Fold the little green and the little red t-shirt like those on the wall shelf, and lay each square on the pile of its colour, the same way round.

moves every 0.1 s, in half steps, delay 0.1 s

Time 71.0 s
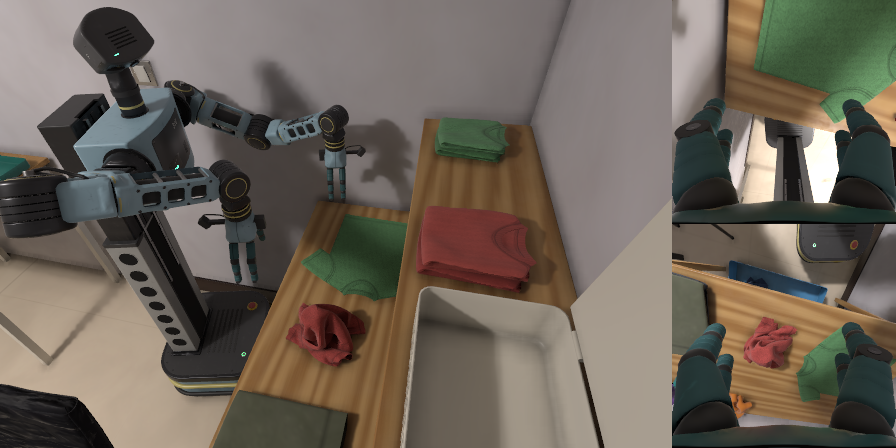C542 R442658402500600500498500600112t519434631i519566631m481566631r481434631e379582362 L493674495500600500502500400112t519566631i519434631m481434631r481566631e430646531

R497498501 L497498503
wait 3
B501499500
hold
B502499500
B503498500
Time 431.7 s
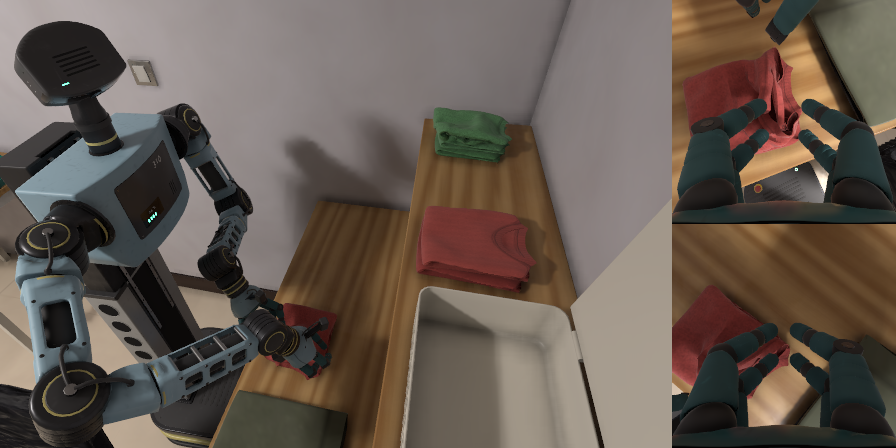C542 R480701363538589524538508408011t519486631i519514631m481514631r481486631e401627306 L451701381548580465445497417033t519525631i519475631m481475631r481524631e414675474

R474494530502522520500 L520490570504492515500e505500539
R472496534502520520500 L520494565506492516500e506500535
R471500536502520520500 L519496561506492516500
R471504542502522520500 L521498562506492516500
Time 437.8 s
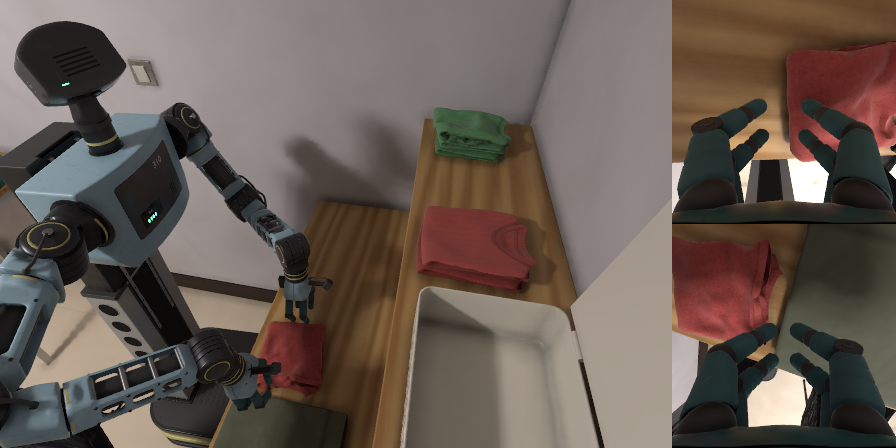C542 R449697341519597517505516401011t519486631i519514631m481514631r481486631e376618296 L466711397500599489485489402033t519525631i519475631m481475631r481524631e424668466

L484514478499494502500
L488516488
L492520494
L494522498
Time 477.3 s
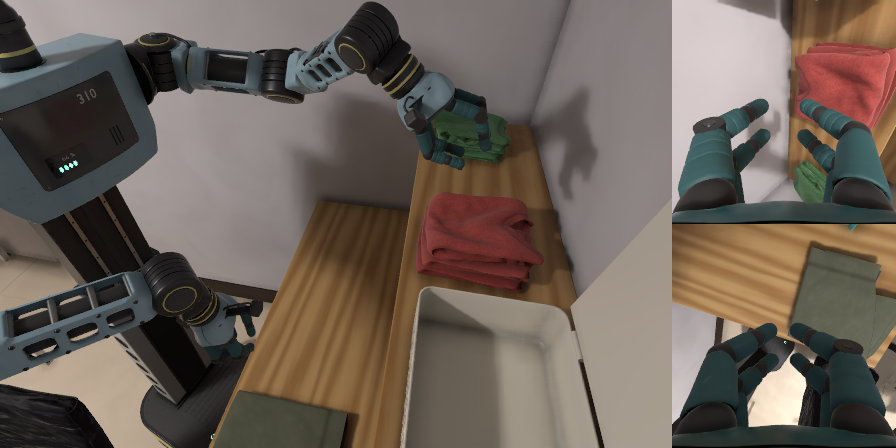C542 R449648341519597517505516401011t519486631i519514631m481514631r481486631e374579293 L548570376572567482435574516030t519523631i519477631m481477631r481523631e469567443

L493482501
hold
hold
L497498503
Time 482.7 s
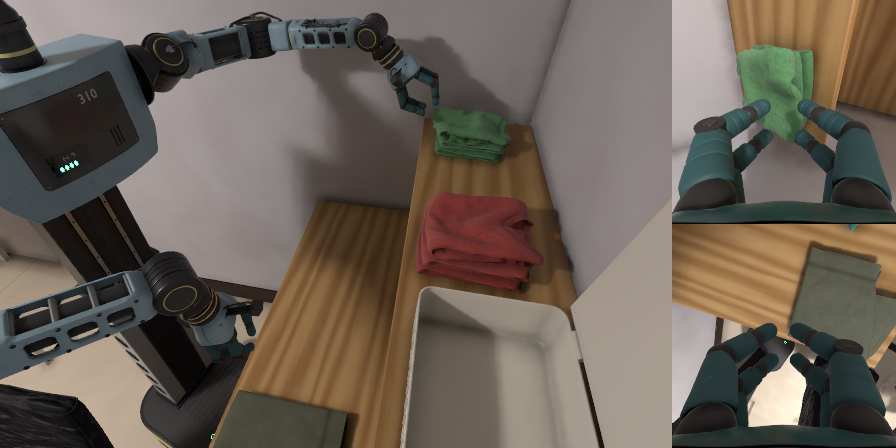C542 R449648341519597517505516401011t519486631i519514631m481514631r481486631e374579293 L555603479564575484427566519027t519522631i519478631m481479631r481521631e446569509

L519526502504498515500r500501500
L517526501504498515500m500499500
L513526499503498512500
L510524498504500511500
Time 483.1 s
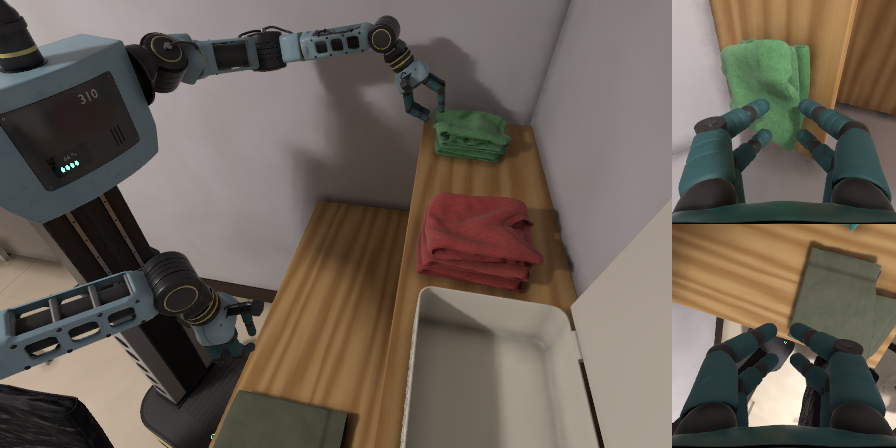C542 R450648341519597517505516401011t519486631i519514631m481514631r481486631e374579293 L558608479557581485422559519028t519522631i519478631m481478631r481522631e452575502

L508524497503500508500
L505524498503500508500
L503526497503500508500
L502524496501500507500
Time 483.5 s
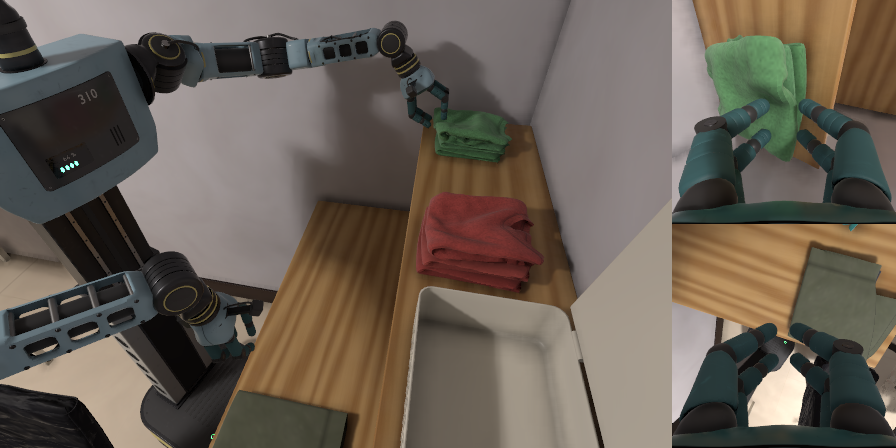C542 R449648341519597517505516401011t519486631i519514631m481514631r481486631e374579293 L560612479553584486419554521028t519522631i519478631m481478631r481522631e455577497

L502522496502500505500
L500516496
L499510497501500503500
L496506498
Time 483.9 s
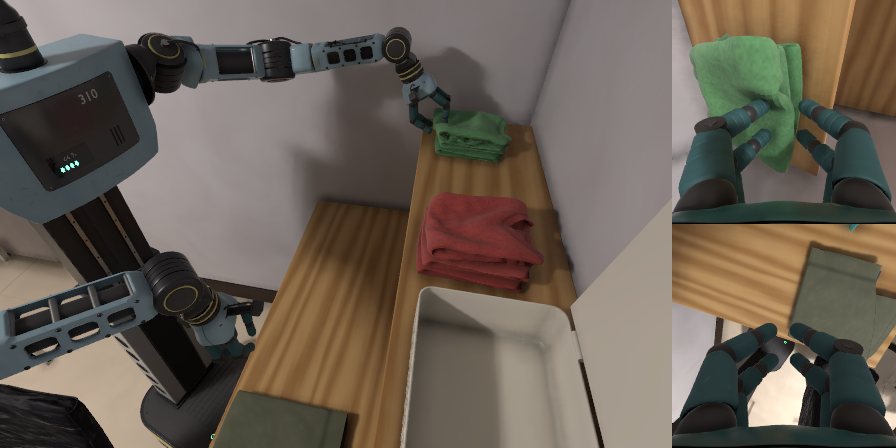C542 R450648341519597517505516401011t519486631i519514631m481514631r481486631e374579293 L561616478550585487417552521028t519522631i519478631m481478631r481522631e457578495

Lt500494500i500505500m500506500r500495500
L498500499
L501496498t500494500i500505500
Lt500494500i500505500m500506500r500495500
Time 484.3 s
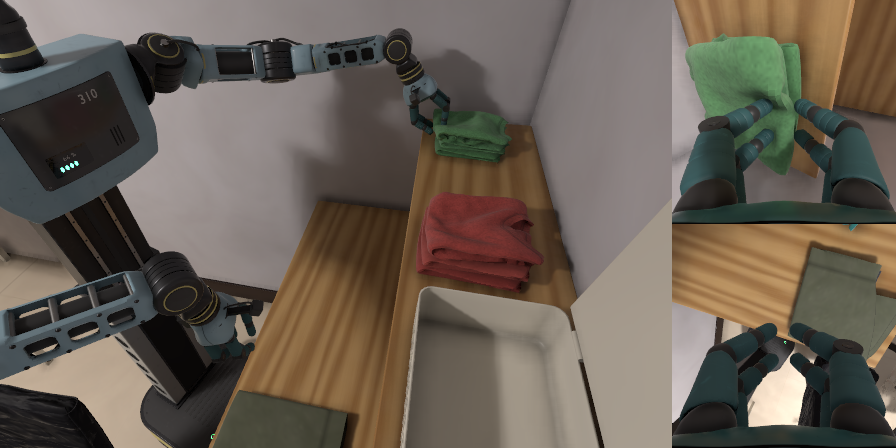C542 R449648341519597517505516401011t519486631i519514631m481514631r481486631e374579293 L561616478550586487417551521018t519516631i519482631m481482631r481518631e458578494

L501494498t500494500i500505500m500506500r500495500
Lt500494500i500505500m500506500
L501496498t500494499i500505500m500507499r500495500
L499496497t500494499i500505500m500507499r500495500
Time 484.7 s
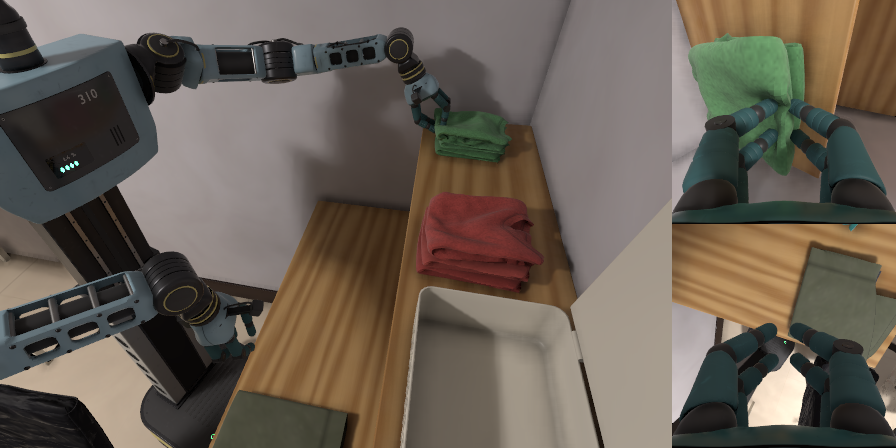C542 R449648341519597517505516401011t519486631i519514631m481514631r481486631e374579293 L562616478550586487417551521006t519509631i519487631m481487632r481514631e458578493

L501496498t500494500i500505500m500507499r500495500
L501496498t500495500i500506499m500507499r500494499
L501496498t500494500i500507499m500507499r500493499
Lt500496499i500508499m500503499r500492499
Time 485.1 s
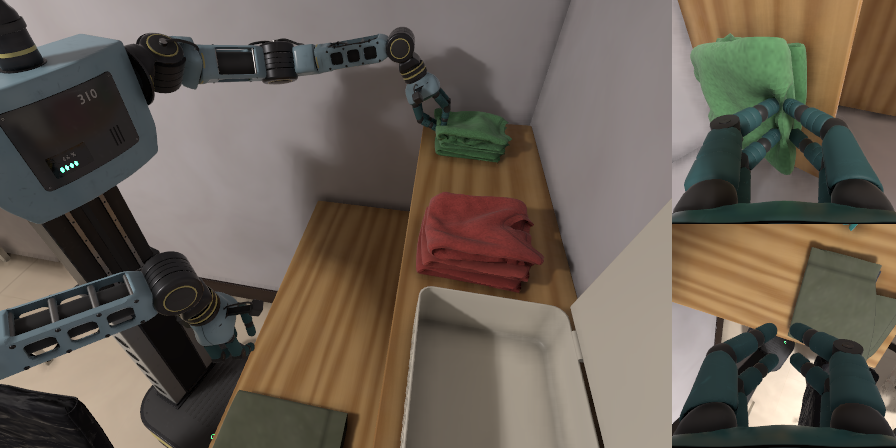C542 R449648341519597517505516401011t519486631i519514631m481514631r481486631e374579293 L563615478550586487417551521001t519505632i519488633m481490633r481513632e459578492

Lt500492496i500513495m500512495r500488495
L498498499t500481489i500528484m500528484r500473485
Lt500472482i500540472m500540472r500462473
Lt500470480i500542468m500541469r500460470
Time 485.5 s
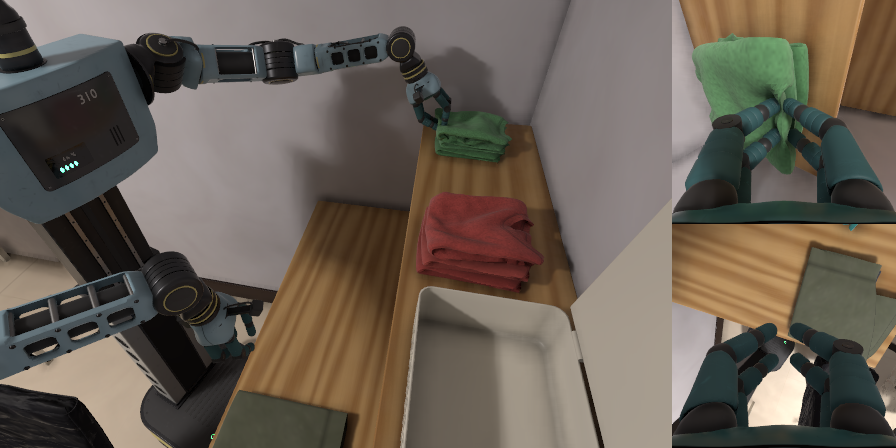C542 R449648341519597517505516401011t519486631i519514631m481514631r481486631e374579293 L563615478550586487417551521000t519505632i519490633m481491632r481510632e459578491

L496498498t500471480i500541469
L496494498
L496488500501500498500
L494480499500500496500
L494472499
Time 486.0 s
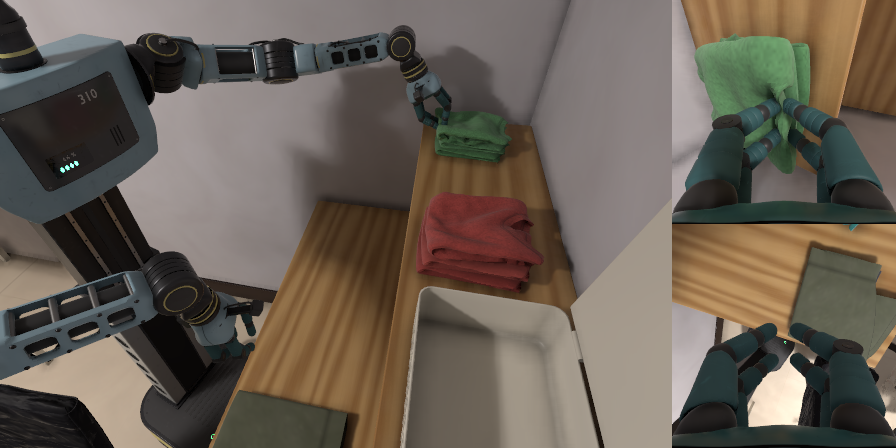C542 R450648341519597517505516401011t519486631i519514631m481514631r481486631e374579293 L563614478550585487417552521000t519505632i519490632m481491632r481510632e459577492

L491466500498500495500
L491462500499500493500
L491462500499500493500e494486515
L492462499499500493500
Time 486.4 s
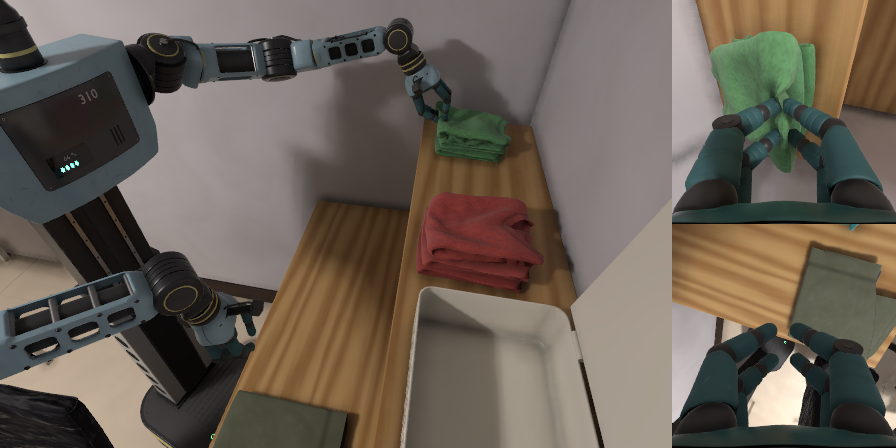C542 R450648341519597517505516401011t519486631i519514631m481514631r481486631e374579293 L562608478553583487419555521000t519505632i519490632m481491632r481510632e457576495

L494470499498500495500
L494478499
hold
hold
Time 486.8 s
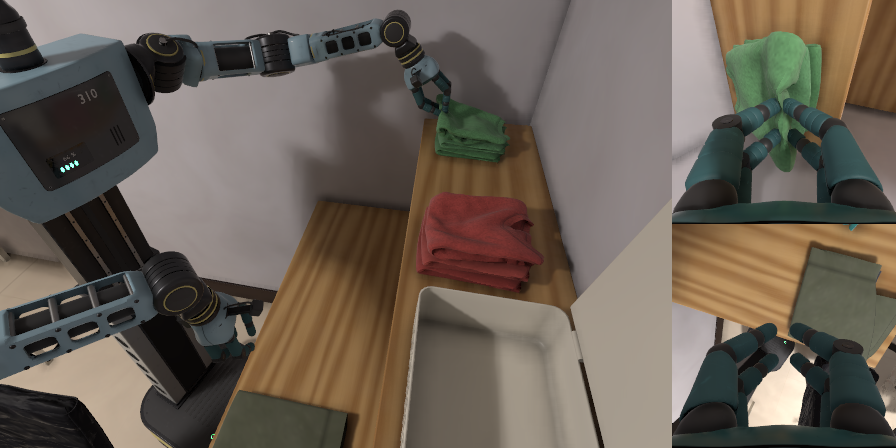C542 R450648341519597517505516401011t519486631i519514631m481514631r481486631e374579293 L562604478555582486420557520000t519505632i519490632m481491632r481510632e457574496

hold
L496496500
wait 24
L494490498501500498500
L494482498499500497500
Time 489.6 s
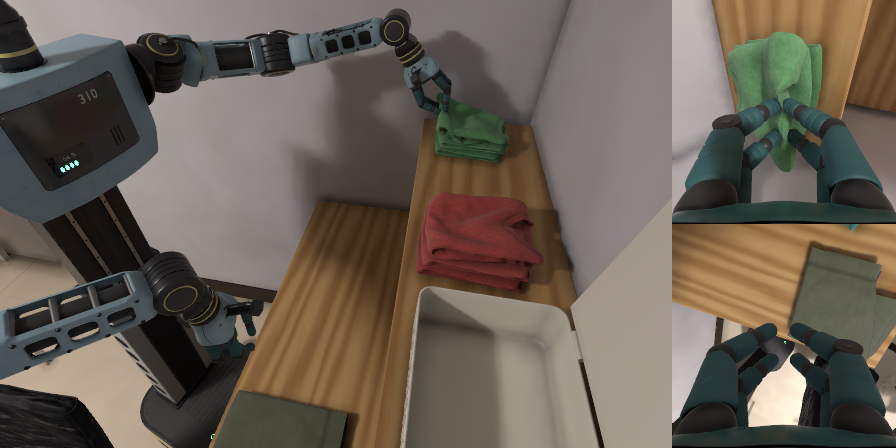C542 R450648341519597517505516401011t519486631i519514631m481514631r481486631e374579293 L562604478555582486420557520000t519505632i519490632m481491632r481510632e457574496

L492470499498500495500
L492460499499500493500
L490448498500500491500
L491442496498500490500
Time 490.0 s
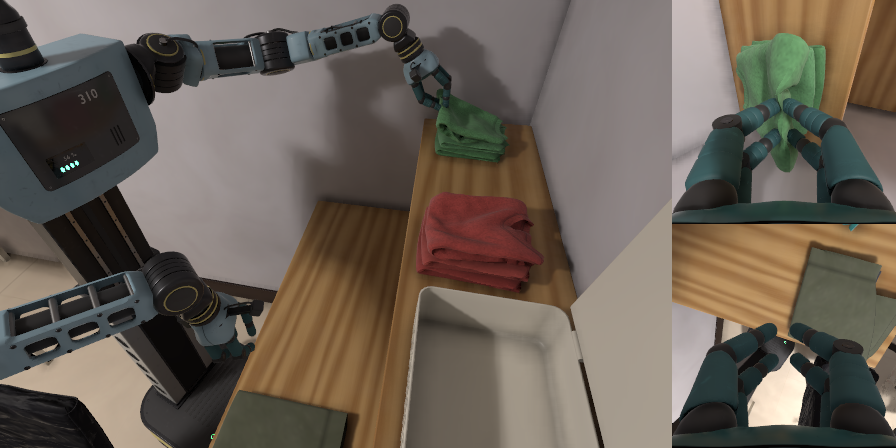C542 R450648341519597517505516401011t519486631i519514631m481514631r481486631e374579293 L562599478558580485422559520000t519505632i519490632m481491632r481510632e456573498

L489440495498500490500r500461471
L489442495497500492500
L485444494497500492500
L483444493497500492500
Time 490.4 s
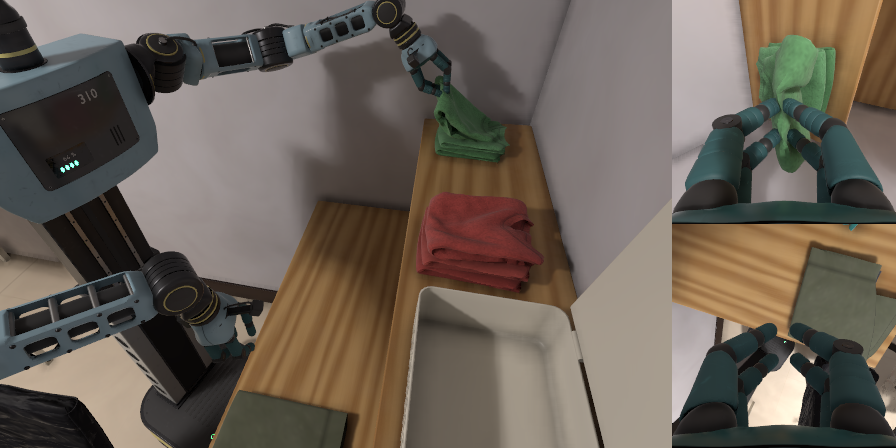C542 R450648341519597517505516401011t519486631i519514631m481514631r481486631e374579293 L561590477562577485425563519000t519505632i519490632m481491632r481510632e455571500

L480444491496498489500
L477442488496498489500
L473444486496498489500
L471448485495498491500
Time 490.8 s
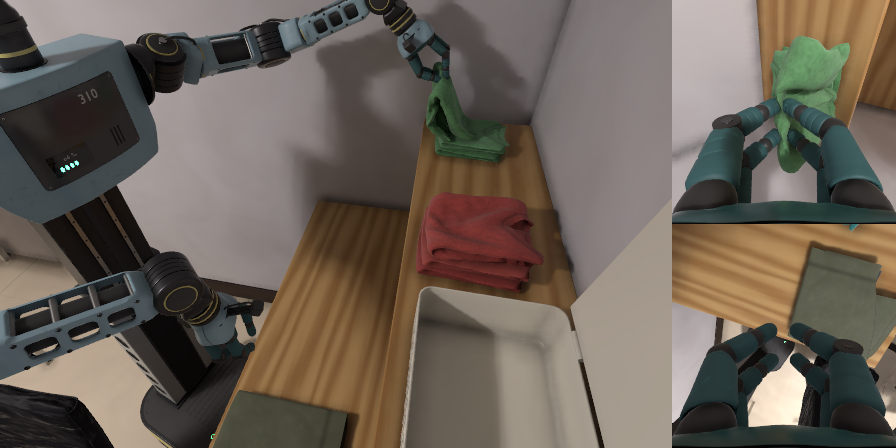C542 R450648341519597517505516401011t519486631i519514631m481514631r481486631e374579293 L558580476566573484428568517000t519505632i519490632m481491632r481510632e452569503

L469460482495498491500
L467470481494498493500
L462484477493496495500
L457496473492496499500
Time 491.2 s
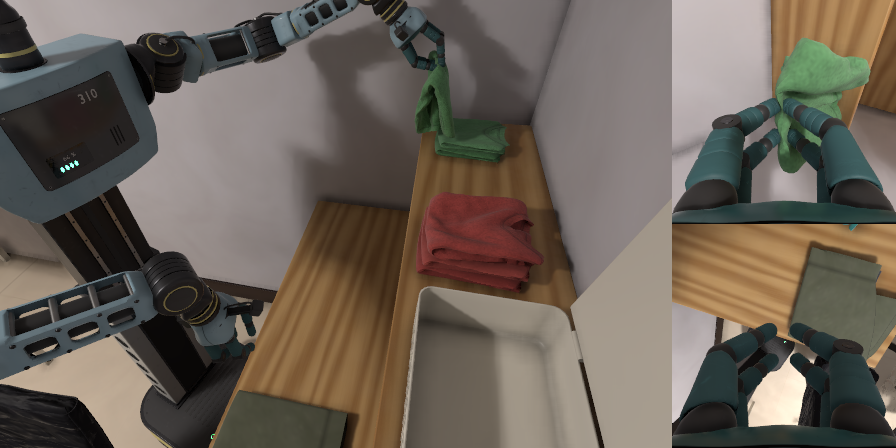C542 R450648341519597517505516401011t519486631i519514631m481514631r481486631e374579293 L554574473569570483432572514000t519505632i519490632m481491632r481510632e448567507

L449506462488494503500
L442514453486492507500
L434518445483490510500
L431522442481488514500
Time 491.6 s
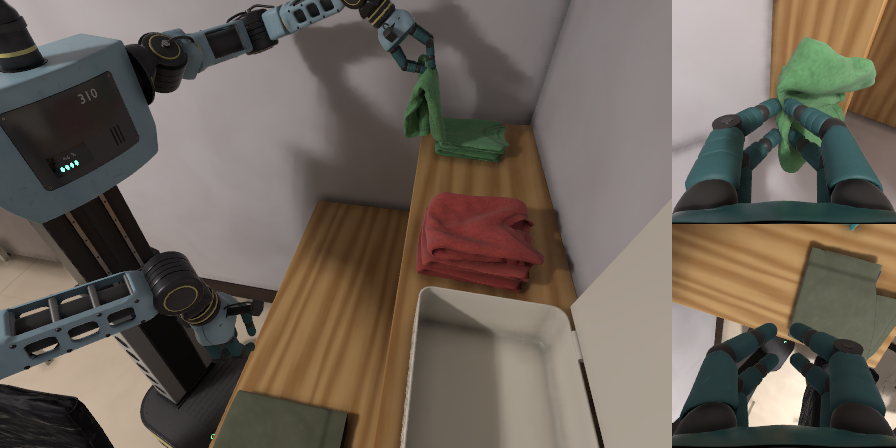C542 R450648341519597517505516401011t519486631i519514631m481514631r481486631e374579293 L546575467569570481430571506000t519505632i519490632m481491632r481510632e443562512

L429524438480486515500
L429526438480486515500
L430526439480486515500
L434526441480488515500
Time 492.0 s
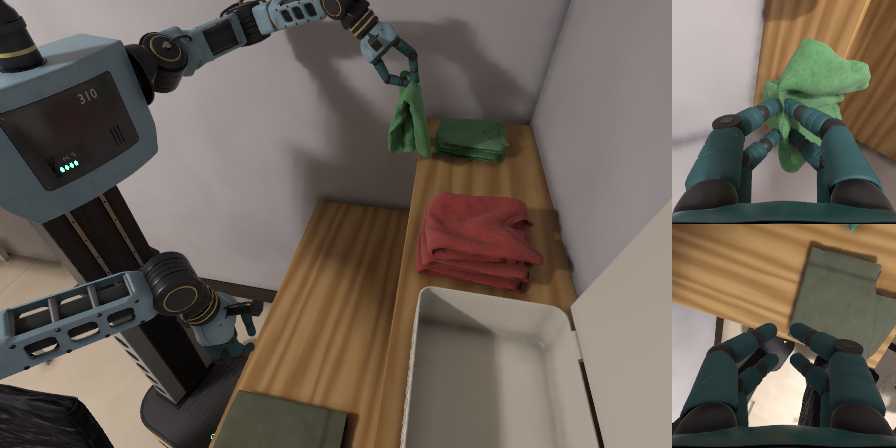C542 R449648341519597517505516401011t519486631i519514631m481514631r481486631e375579293 L534579457566573479425566493000t519505632i519490632m481491632r481510632e439558514

L440522448483488514500
L447518455485490513500
L461514465489492510500
L471510476492496508500
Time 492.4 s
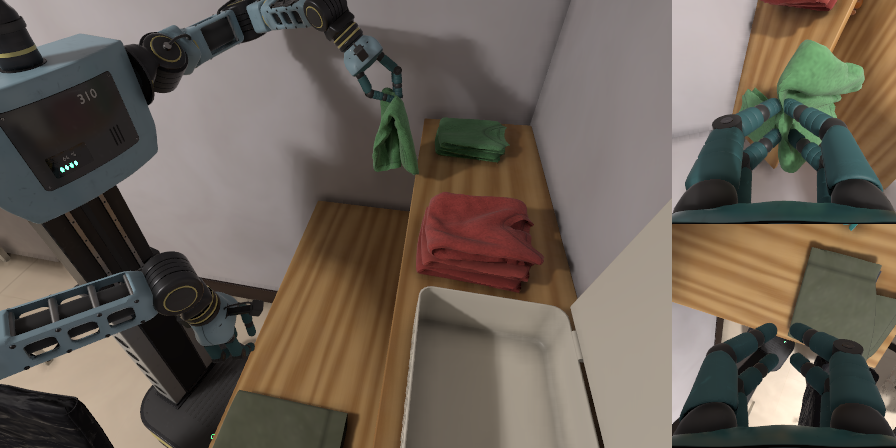C542 R449648341519597517505516401011t519486631i519514631m481514631r481486631e375579293 L525583448561575476421559481000t519505632i519490632m481491632r481510632e438558514

L482506486494498504500
hold
hold
hold
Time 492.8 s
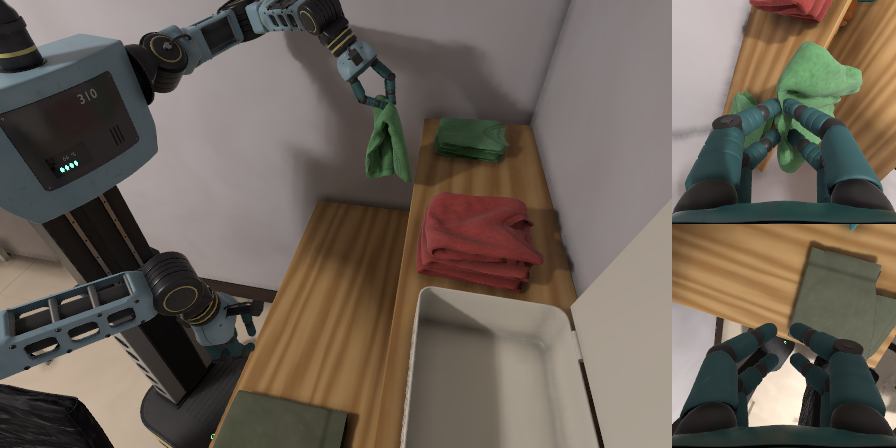C542 R450648341519597517505516401011t519486631i519514631m481514631r481486631e375579293 L523585446560576475420556478000t519505632i519490632m481491632r481510632e438557514

hold
hold
L494504493499498502500
L493516482499498506500
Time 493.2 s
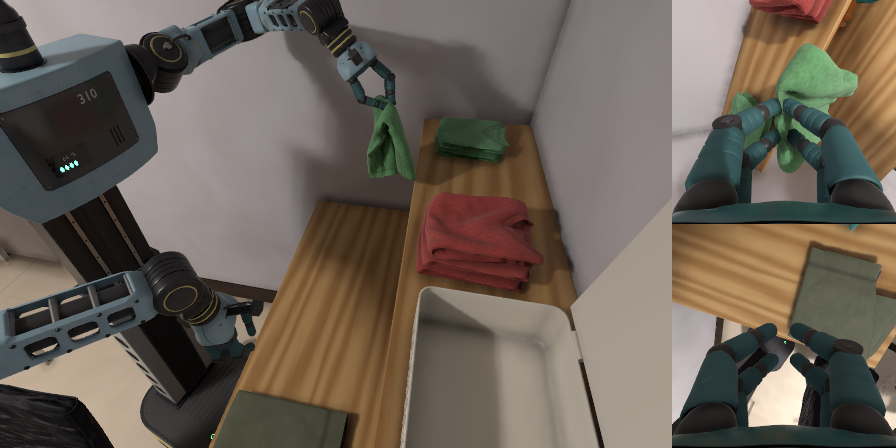C542 R450648341519597517505516401011t519486631i519514631m481514631r481486631e375579293 L523585446560576475420556478000t519505632i519490632m481491632r481510632e438557514

L487532464498496510500
L483550445498492514500
L475568426496488520500
L465582409493484525500
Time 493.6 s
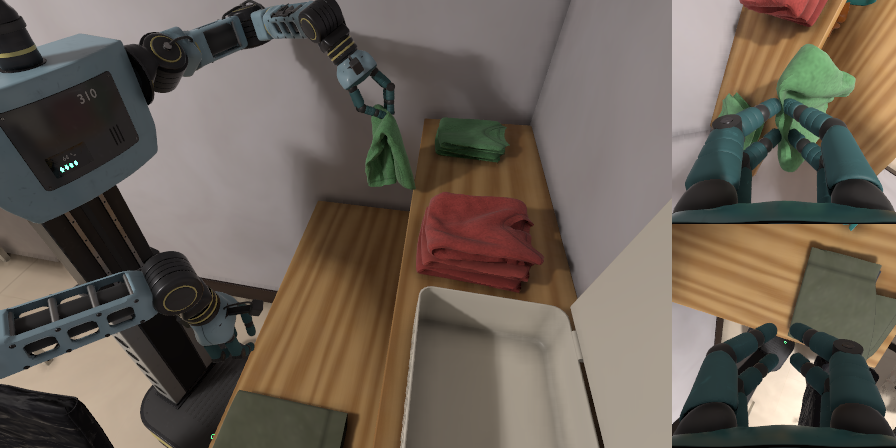C542 R449648341519597517505516401011t519486631i519514631m481514631r481486631e375579293 L521591439556579476417550475000t519505632i519490632m481491632r481510632e445566510

L452594390490478533500
L435604374488472538500e560612397
L415608359485464546500e549626377
L398604349478454551500e530630365
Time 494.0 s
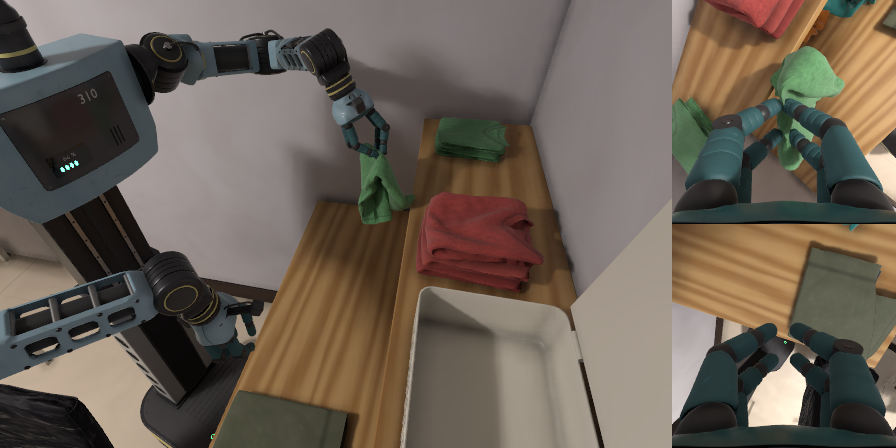C542 R450648341519597517505516401011t519486631i519514631m481514631r481486631e375579293 L513608421542588477413532462000t519505632i519490632m481491632r481510632e455584495

L381594346472444553500e506630361
L370580352467436551500e476630365
L366562366464432548500e448626375
L372542383463432541500e426618389
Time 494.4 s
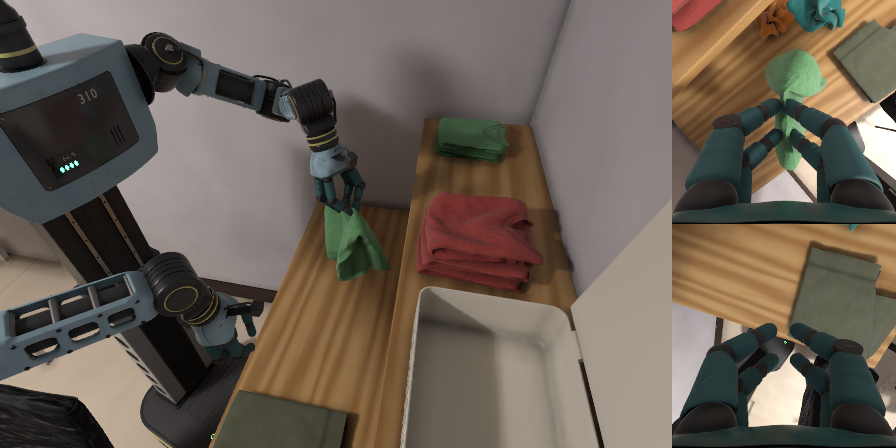C542 R450648341519597517505516401011t519486631i519514631m481514631r481486631e374579293 L494624395523594473426499433000t518505632i519490632m481492632r481510632e453606473

L383526403464434532500e412602405
L398514423467440525500e410582422
L416506442471450518500e417562440
L437500460477462512500e433542458
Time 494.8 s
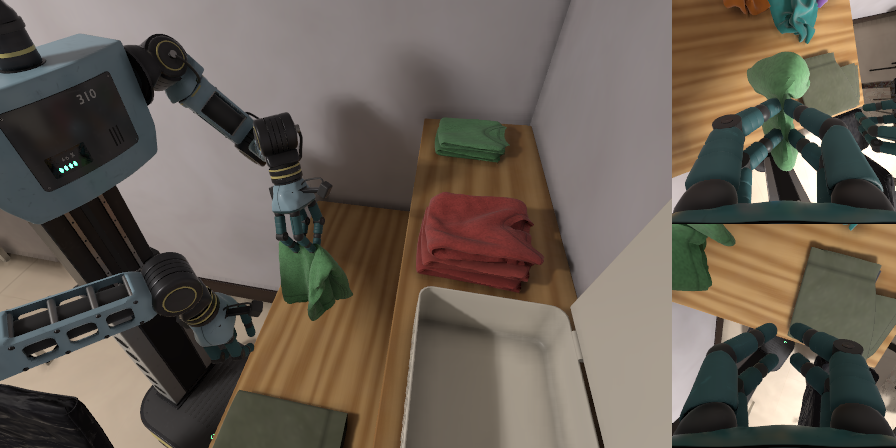C542 R449648341519597517505516401011t519486631i519514631m481514631r481486631e374579293 L475628379518590461458472414000t518505632i519490632m481492632r481510632e439621459

L461498479486476507500e457524473
L480498491
hold
L497500501500498500500
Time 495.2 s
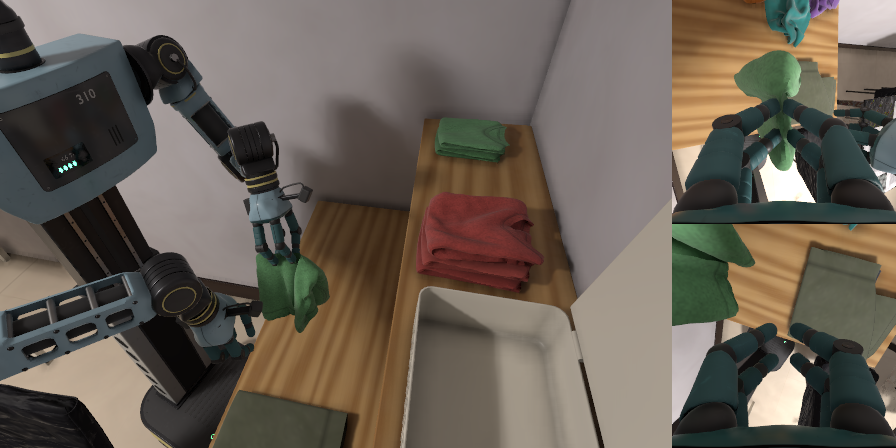C542 R449648341519597517505516401011t519486631i519514631m481514631r481486631e375579293 L469628374520588457471463412000t518505632i519490632m481492632r481510631e433624456

hold
hold
hold
hold
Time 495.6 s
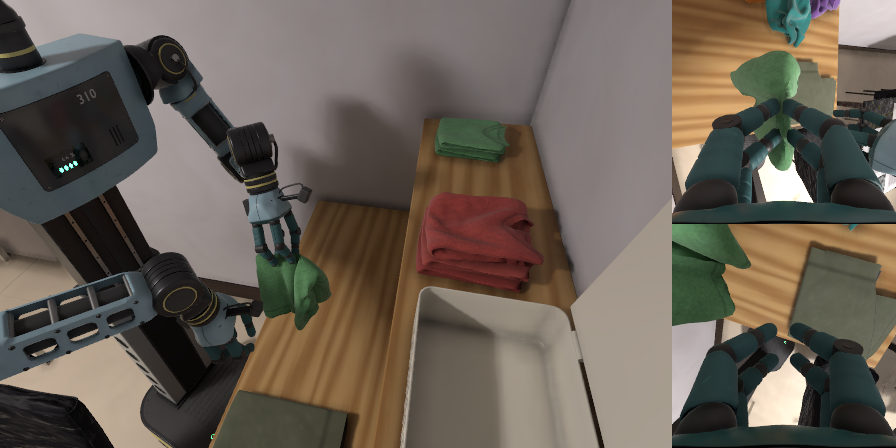C542 R449648341519597517505516401011t519486631i519514631m481514631r481486631e374579293 L469628374520588457472463411000t518505632i519490632m481492632r481510631e433624455

L499498502
L500498504
hold
hold
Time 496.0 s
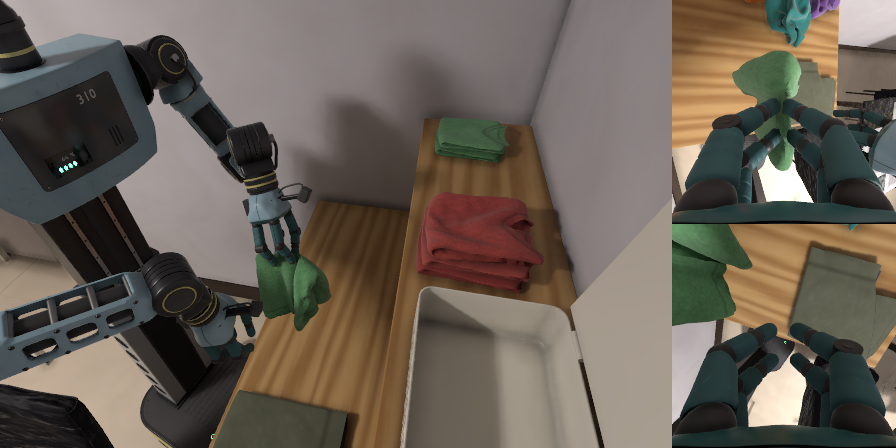C542 R449648341519597517505516401011t519486631i519514631m481514631r481486631e374579293 L469628374520588457472463411000t518505632i519490632m481492632r481510631e433624456

hold
hold
L499500502
hold
